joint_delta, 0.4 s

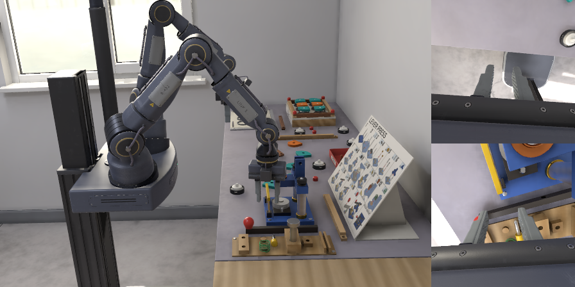R joints -19 47 -27 97 -1 39 -78, 493 -205 105, 0 0 -100, 98 -21 0, 46. L joints -53 24 -71 118 4 49 -18, 367 275 227, 0 0 -100, 0 -100 0, 28. Torso joints 579. Base. Camera 406 -1514 772, -5 94 -34, 100 3 -5

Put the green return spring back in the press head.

R549491451510555483543500 B500500500
